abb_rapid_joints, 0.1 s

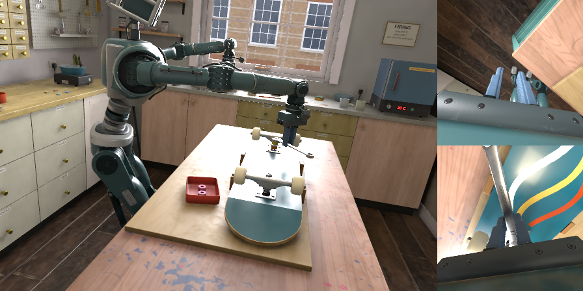R joints 96 38 -103 50 -80 86 -96, 603 -363 125, 0 0 -100, -96 -30 0, 18. L joints 100 51 -86 80 -85 103 -147, 519 329 233, -1 0 -100, 5 -100 0, 26. Torso joints 417. Base. Camera 48 -1445 492, 24 91 -32, 97 -22 10
T_ROB_R: MoveAbsJ [95.5,37.9,-102.7,50.1,-80.4,85.8,-95.9], vmax, fine, tool0;
T_ROB_R: g_MoveTo 18.0;
T_ROB_L: MoveAbsJ [100.3,50.9,-85.8,80.0,-85.5,103.5,-147.3], vmax, fine, tool0;
T_ROB_L: g_MoveTo 25.9;
Set_torso [416.8];
Set_base [0.0,0.0,0.0];

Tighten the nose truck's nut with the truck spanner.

T_ROB_R: MoveAbsJ [95.6,37.8,-102.7,50.0,-80.4,85.9,-96.0], vmax, fine, tool0;
T_ROB_R: g_MoveTo 0.0;
T_ROB_L: MoveAbsJ [100.3,50.9,-85.8,80.2,-85.5,103.4,-147.3], vmax, fine, tool0;
Set_base [0.0,-0.1,0.0];
